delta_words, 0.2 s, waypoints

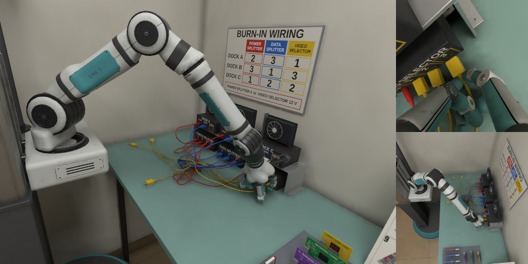R 276 480 713, 44 84 32, -69 54 -49, 39, tips 0 28 100, 9 1 147, 16 22 108, -16 22 108, -8 1 146. Base. Camera 1305, 2 36 93, 100 -6 0

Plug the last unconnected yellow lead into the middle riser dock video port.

R left 7 up 1 near 5 tipaway 0 close 1t500500500i480499488m500500500r500500500l520499488 B500500500
